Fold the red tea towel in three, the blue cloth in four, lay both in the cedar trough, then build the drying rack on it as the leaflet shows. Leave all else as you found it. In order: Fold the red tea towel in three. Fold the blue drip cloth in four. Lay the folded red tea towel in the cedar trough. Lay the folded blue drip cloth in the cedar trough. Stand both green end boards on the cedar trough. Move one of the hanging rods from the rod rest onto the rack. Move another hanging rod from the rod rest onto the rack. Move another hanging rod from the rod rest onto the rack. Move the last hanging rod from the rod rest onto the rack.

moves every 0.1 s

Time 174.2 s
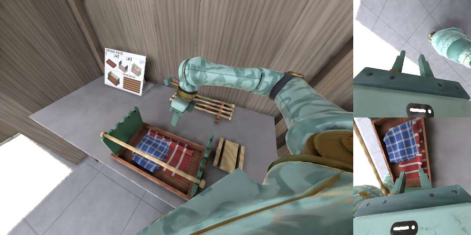C548 R497594333474596494542517589034e581551329 L353591233500600500600500506036e375539165 E472548

R530497547504500498500
R530497547504501498500
R530498548504501498500
R530498548504500498500
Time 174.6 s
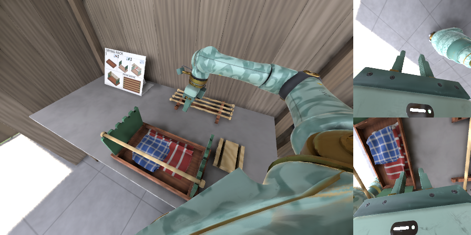C548 R510593353477597499543511590034e588549326 L353591233500600500600500506036e375539165 E472548

R530497547504500499500
R530497547504501498500
R530497547504501498500
R529498548504500498500
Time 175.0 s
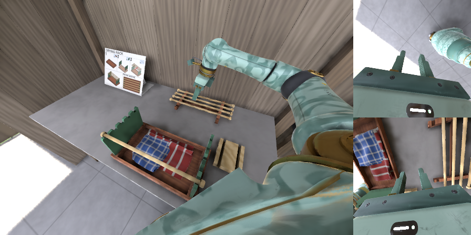C548 R523592373479598503543507590034e589548325 L353591233500600500600500506036e375539165 E472548

R529499548504500498500
R528507545505500498500
R525519540506500498500
R520533533506501497500
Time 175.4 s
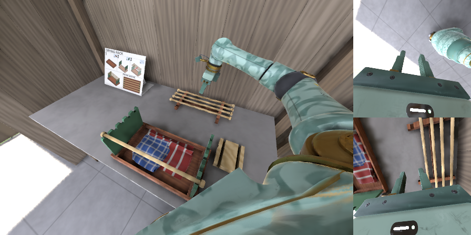C548 R534598391481598509543500590034e586550327 L353591233500600500600500506036e375539165 E472548

R515544524507501497500
R511550517507500497500
R509552513508500497500
R508552512508501497500
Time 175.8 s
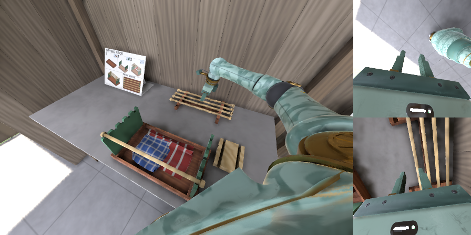C548 R540621399486597519543489589034e583560326 L353591233500600500600500506036e375539165 E472548

R507552512508501497500
R505541510506500497500
R502521505
hold
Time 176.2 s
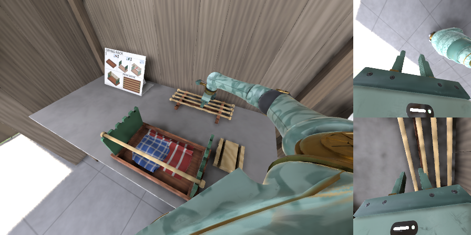C548 R541632401489597523543483589034e580564326 L353591233500600500600500506036e375539164 E472548

hold
hold
hold
hold
R499499499
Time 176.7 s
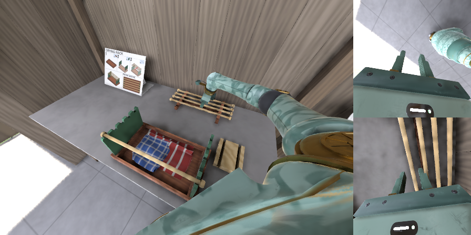C548 R541632401489597524543483589034e580564326 L353591233500600500600500506036e375539165 E472548

hold
hold
hold
R502516502
R503532503501501500500
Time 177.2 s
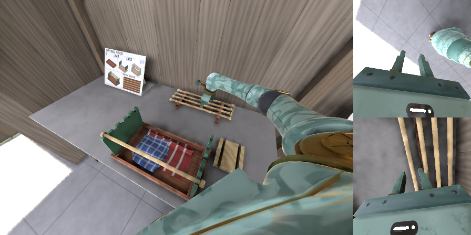C548 R541634402489597524543483589034e579565326 L353591233500600500600500506036e375539165 E472548

R504536504
R503528503
R502515502
R501505500
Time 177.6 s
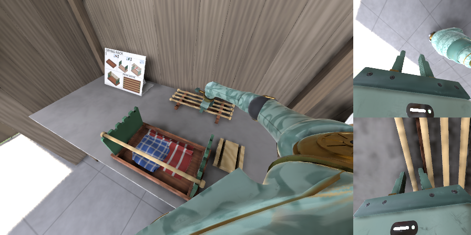C548 R542646403489596524543483588034e573571325 L353591233500600500600500506036e375539164 E472548

hold
R500499500500500500466
hold
hold
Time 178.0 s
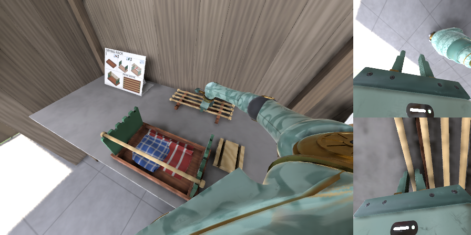C548 R542647403489596524543483588013e573571325 L353591233500600500600500506036e375539165 E472548

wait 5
R501498500
hold
hold
hold
R499482497
R497464494
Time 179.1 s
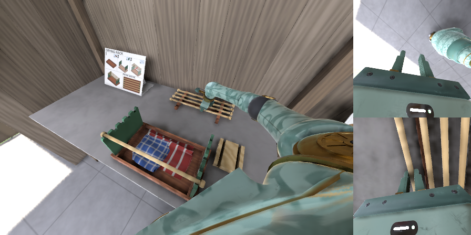C548 R542644403489596524544483588013e574570325 L353591233500600500600500506036e375539164 E472548

R496451491499500501500
R493447488496500503500
R492444487494500503500e516475502
R491444485493499503500e511475504
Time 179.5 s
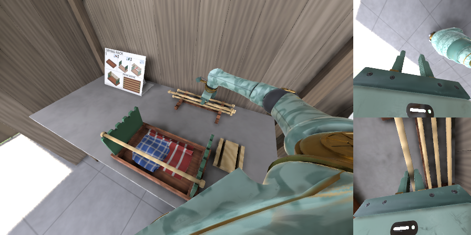C548 R539624398487597521544487589013e583561325 L353591233500600500600500506036e374539165 E472548

R490444484492499503500e508477503
R489445482492500504500e505479504
R484450476493500504500
R479458469493499503500
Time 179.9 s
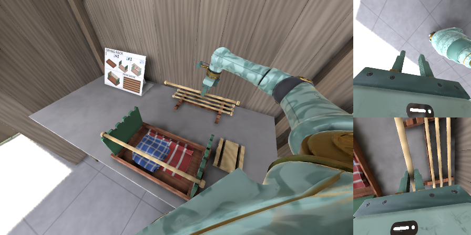C548 R535602390482598512545497589013e587552326 L353590233500600500600500506036e375539164 E472548

R474472460494499502500
R471486454495500502500
R469496451495500502500
R469500450495499502500
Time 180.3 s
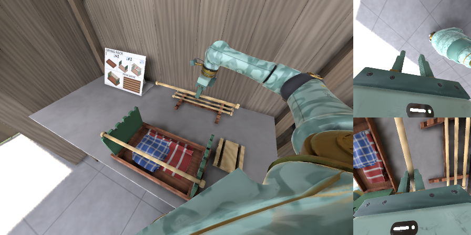C548 R523595373479598506545504589013e590550325 L353591233500600500600500506036e375539165 E472548

R468502450495499502500
R468502450495499503500
R468502450495499503500
R468502450495500502500
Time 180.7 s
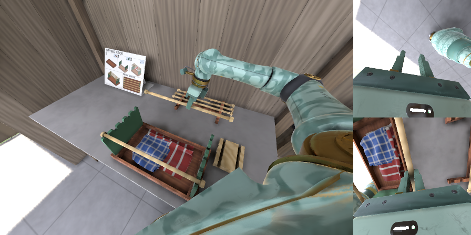C548 R510596353476597500543511589013e589551325 L353590233500600500600500506036e375539165 E472548

R468502450495500502500
R467502450496499502500
R468502450496499502500
R469501450496500502500
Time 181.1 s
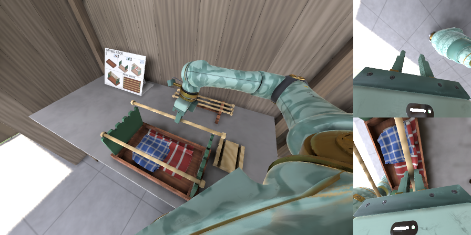C548 R497598332474596494543517589013e582553328 L353590233500600500600500506036e375539165 E472548

R469501451496500502500
R469502451496499502500
R469502451496499502500
R471501454496500502500
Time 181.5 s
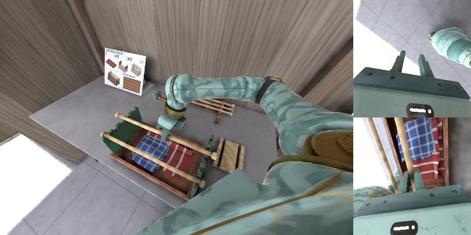C548 R482599310472595488542523588013e566557333 L353590233500600500600500506036e375539165 E472548

R481500471497500502500
R493499489
hold
hold
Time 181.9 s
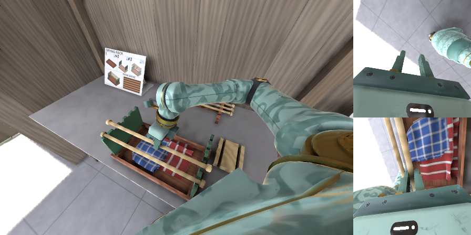C548 R479599305470594486542526587013e563558333 L353590233500600500600500506036e374539165 E472548

hold
hold
R500509499
R499519499
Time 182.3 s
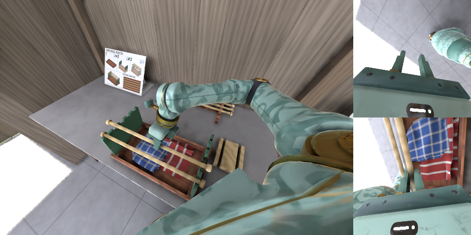C548 R479601305470595486542526587013e564559333 L353591233500600500600500506036e375539165 E472548

R499521499
R500515500
R500507499
hold
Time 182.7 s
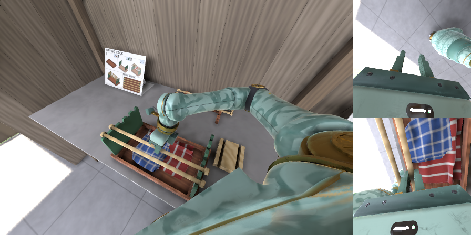C548 R479608305470594486542526587013e564563331 L353590233500600500600500506036e375539165 E472548

R500499500
R500499500500500500500
hold
R501499500500500500521
hold
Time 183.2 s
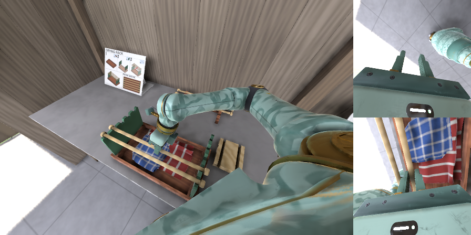C548 R479608305470595486542526587030e564563331 L353591233500600500600500506036e375539165 E472548

hold
hold
R500495500
R501477501
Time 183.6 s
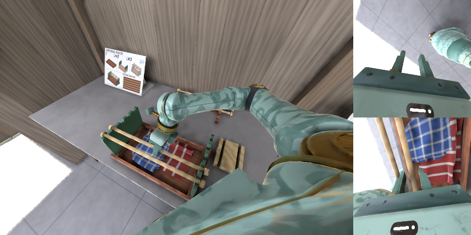C548 R479607305470595486542526587034e564563331 L353591233500600500600500506036e375539165 E472548

R504460506
R513465520502499499500
R523480536503500498500e525485498
R529491546504500498500
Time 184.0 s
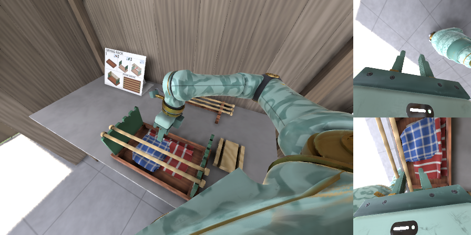C548 R485595315472595489542522588034e569554333 L353591233500600500600500506036e375539165 E472548

R531496548504500498500
R530498548504500498500
R530498547505500497500
R530497547505500497500
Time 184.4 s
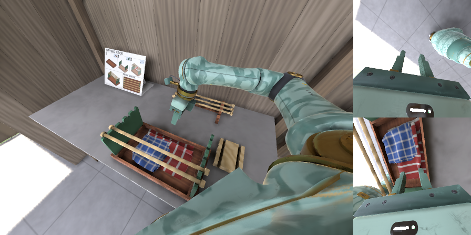C548 R498594335475597495542516589034e581551329 L353590233500600500600500506036e375539165 E472548

R530496547505501498500
R530497548505501498500
R530498548505500497500
R530497547505500497500
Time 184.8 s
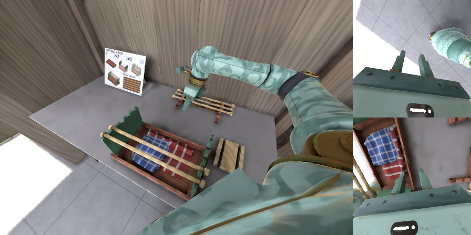C548 R510593355478597501543509590034e587549326 L353590233500600500600500506036e375539165 E472548

R530497547505500498500
R530497547505501498500
R530497548505501498500
R530497548505500498500
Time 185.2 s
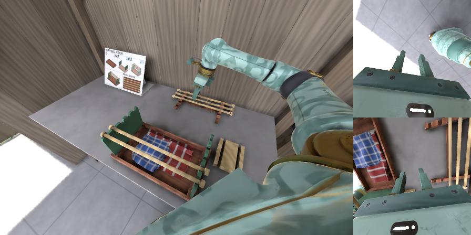C548 R523592374480598507543502590034e589548326 L353590233500600500600500506036e375539165 E472548

R530497548506500497500
R529498547506500497500
R528502546506501498500
R526514543506501497500
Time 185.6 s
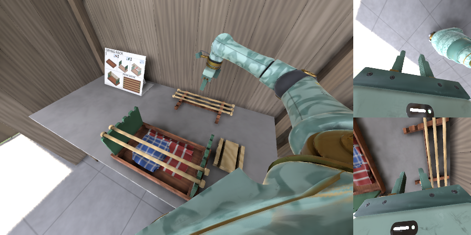C548 R535593394483598514544495590034e586549327 L353590233500600500600500506036e375539165 E472548

R523527537507500496500
R517540527508500496500
R512548518510501496500
R508552512510501496500
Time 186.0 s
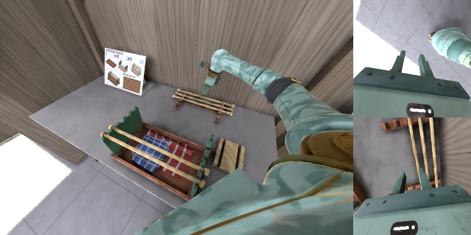C548 R542610404489596524543483589034e582555328 L353590233500600500600500506036e375539164 E472548

R507552511510500496500
R506552511510500496500
R506548510509500496500
R503531506506500497500
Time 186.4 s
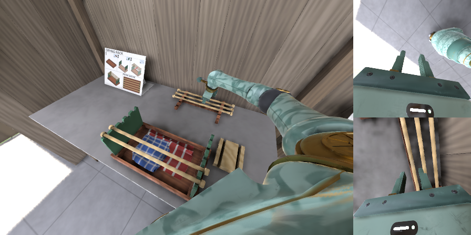C548 R545630409495594535542471586034e580564326 L353590233500600500600500506036e375539164 E472548

hold
R499501499
hold
R500502500
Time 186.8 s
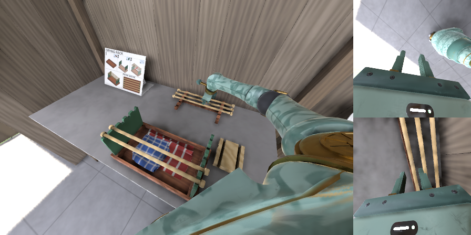C548 R545632409495593536542469585034e579565326 L353590233500600500600500506036e375539165 E472548

R502516505
R504531510500501501500
R505535511
R504528509
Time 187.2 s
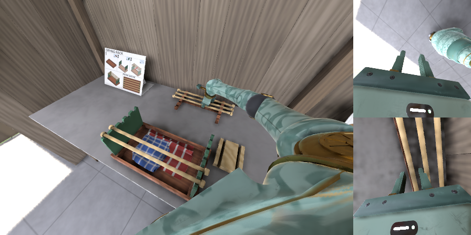C548 R547644413494593536543470585034e571569327 L353590233500600500600500506036e375539164 E472548

R503516504501500500500
hold
hold
R500499500500500500466
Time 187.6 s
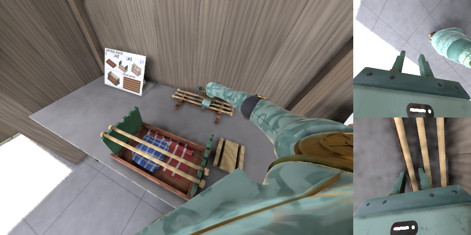C548 R547646413494593536542469585034e567571327 L353590233500600500600500506036e375539165 E472548

hold
hold
hold
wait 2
R497483495
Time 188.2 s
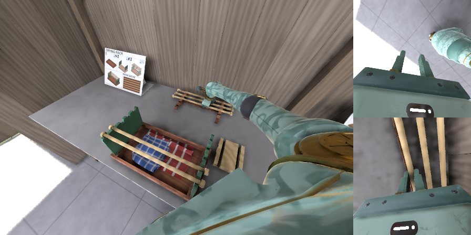C548 R547646413494593536542469585013e567571327 L353590233500600500600500506036e375539164 E472548

R495466491
R495453487498500501500e534479498
R493447485495500503500
R492444486492499504500
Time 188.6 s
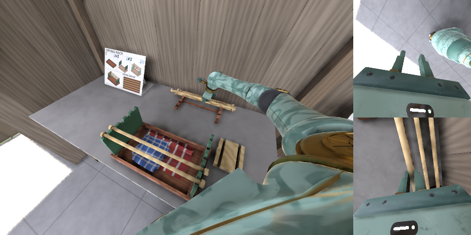C548 R544627408493594533543473586013e579564326 L353590233500600500600500506036e374539165 E472548

R491444487491499504500
R491444486490500504500
R490444484490500505500
R486449477491499505500
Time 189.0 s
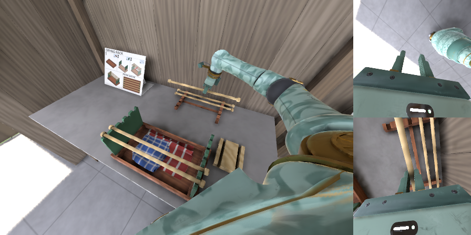C548 R540605402486597521544487589013e583555327 L353590233500600500600500506036e375539164 E472548

R480457469492499504500
R474471460493500503500
R470485454493500503500
R469495451493500503500
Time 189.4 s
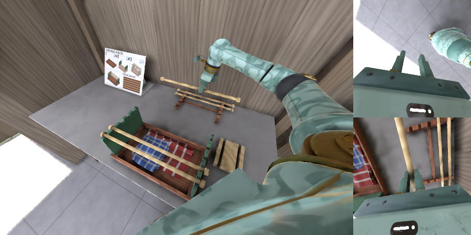C548 R529595385482598512544497590013e587551326 L353590233500600500600500506036e375539165 E472548

R469500451493499503500
R468502450494499503500
R468502450494499503500
R468502450494500503500
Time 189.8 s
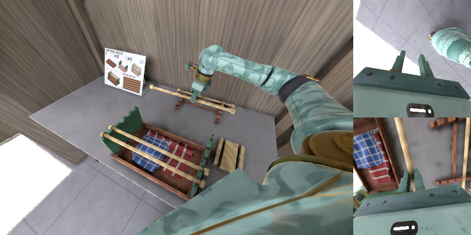C548 R516596365478598505544505590013e589551325 L353590233500600500600500506036e375539165 E472548

R468502450494500503500
R468502449494500502500
R468502450494499502500
R468501450494499503500
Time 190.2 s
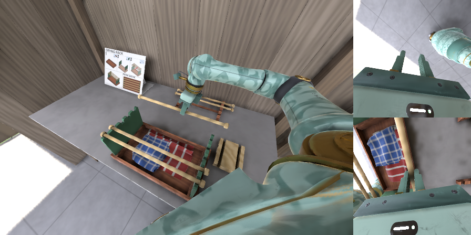C548 R503598345475597498543513589013e586553326 L353590233500600500600500506036e375539165 E472548

R468502450494499503500
R468502450495500503500
R468502450495500503500
R469501451495500503500
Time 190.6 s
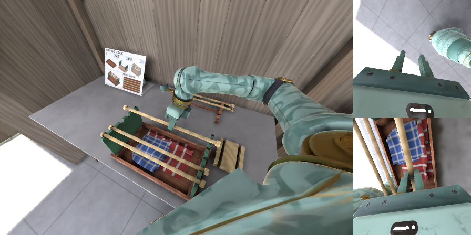C548 R490599324472595491543521588013e578556329 L353590233500600500600500506036e375539165 E472548

R471501454494499502500
R481500470
R493499488498500501500
hold
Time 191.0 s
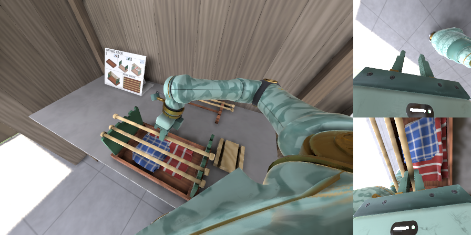C548 R483600314470595486542526587013e570558331 L353590233500600500600500506036e375539165 E472548

hold
hold
hold
R501509500
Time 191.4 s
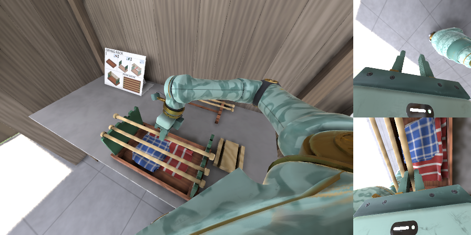C548 R483600314470594486542526587013e571558331 L353590233500600500600500506036e375539165 E472548

R502519500501499500500
R502520500
R501514500
R500507499
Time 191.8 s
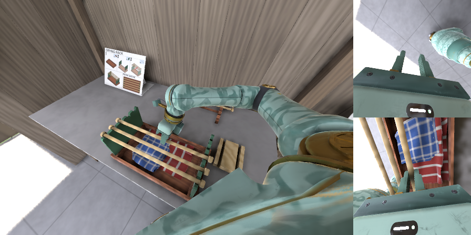C548 R484607314470595487541525587013e571562330 L353590233500600500600500506036e375539165 E472548

R500502499
hold
hold
R500499500500500500521
hold
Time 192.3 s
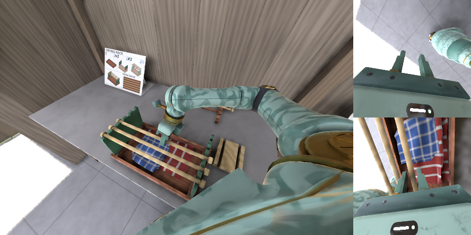C548 R484608314470595487541525587034e571563329 L353590233500600500600500506036e375539165 E472548

hold
hold
R501487500
R502467502
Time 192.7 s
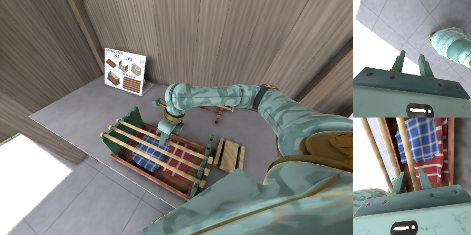C548 R484605314470595487541525588034e571562330 L353590233500600500600500506036e375539164 E472548

R508460513501500499500
R518472529504500498500
R527486542506500497500
R531494548507500497500
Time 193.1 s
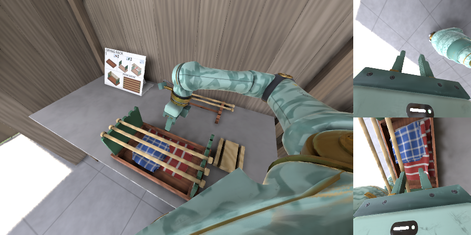C548 R492595327473596493542519589034e577553331 L353590233500600500600500506036e375539165 E472548

R531497549507500496500
R530497548507501496500
R530497548507501496500
R531497548508500497500
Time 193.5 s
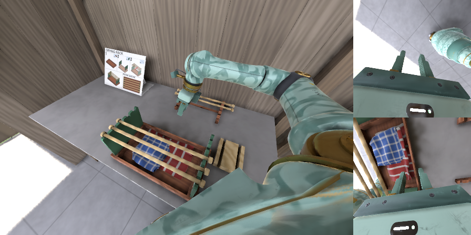C548 R504594347478597502543508590034e585550328 L353590233500600500600500506036e375539165 E472548

R531497548508500497500
R530496548508500496500
R530497548508500496500
R530497549508501496500
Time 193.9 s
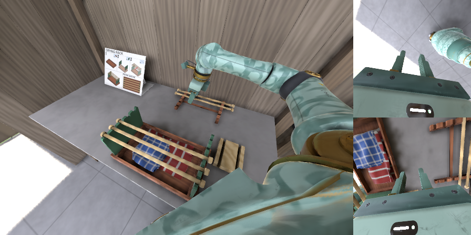C548 R517593367483598512543496590034e589549326 L353590233500600500600500506036e375539164 E472548

R531497549508501496500
R530496549508500496500
R530496548508500497500
R530496548508501497500
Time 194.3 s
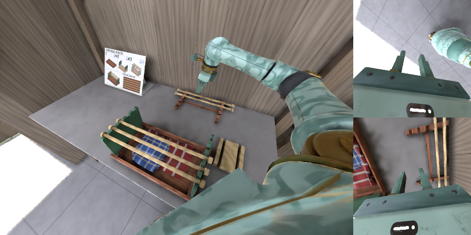C548 R530591388487597522543485589034e588549326 L353590233500600500600500506036e375539164 E472548

R530498548508501496500
R529499548508500496500
R527509544509500496500
R523523538510500496500
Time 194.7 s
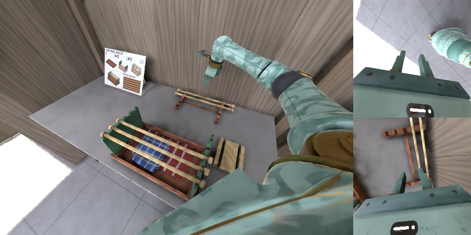C548 R542594407493594532542474587034e584550328 L353590233500600500600500506036e375539164 E472548

R518538527511501495497
R511547517511501495500
R507551510512500495500
R505552507512500495500
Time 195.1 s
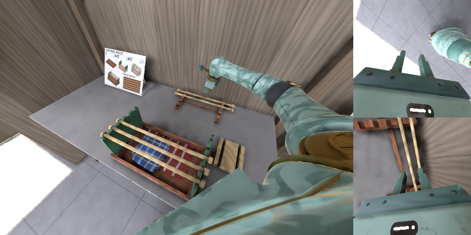C548 R547613414500589546540458582031e583557327 L353590233500600500600500506036e375539164 E472548

R504552506511500495497
R504552507511500495500
R503541505509500497500
R500521501
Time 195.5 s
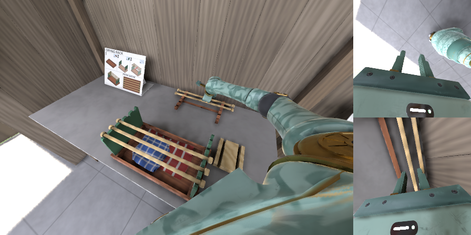C548 R549632416505582557537446576028e580566324 L353590233500600500600500506036e375539164 E472548

R499505499502500500500
hold
hold
R504515507
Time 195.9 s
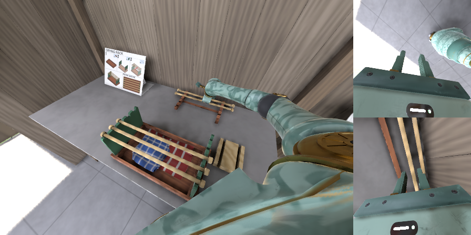C548 R549633417504582557537445575028e580567324 L353590233500600500600500506036e375539165 E472548

R508529515
R509532517500501499500
R507525514
R504513507
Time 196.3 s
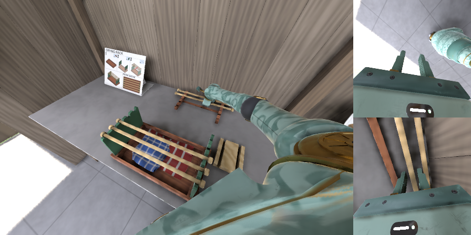C548 R552645423506582557537446575028e567572326 L353590233500600500600500506036e375539164 E472548

hold
R501499500
R500500500500500500472
hold
